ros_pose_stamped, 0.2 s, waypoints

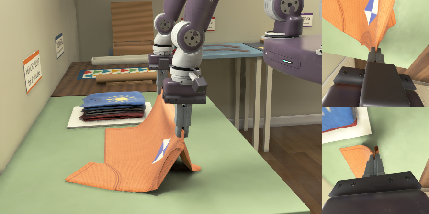R 472 -208 136, 7 0 -100, -100 0 -7, 4. L 474 222 138, 8 0 -100, -100 0 -8, 5. Base. Camera 620 1111 456, -11 -96 -27, -99 12 -3
right_pose: {position: {x: 0.4716, y: -0.2080, z: 0.1360}, orientation: {x: -0.707, y: 0.707, z: -0.027, w: 0.023}}
right_gripper: {position: 0.0043}
left_pose: {position: {x: 0.4741, y: 0.2224, z: 0.1377}, orientation: {x: -0.706, y: 0.707, z: -0.026, w: 0.028}}
left_gripper: {position: 0.0051}
base: {forward: 0.0000, left: 0.0000, turn_left: 0.000}

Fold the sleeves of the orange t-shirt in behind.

right_pose: {position: {x: 0.4695, y: -0.2074, z: 0.1442}, orientation: {x: -0.706, y: 0.707, z: -0.030, w: 0.029}}
right_gripper: {position: 0.0000}
left_pose: {position: {x: 0.4720, y: 0.2234, z: 0.1463}, orientation: {x: -0.706, y: 0.707, z: -0.030, w: 0.035}}
left_gripper: {position: 0.0070}
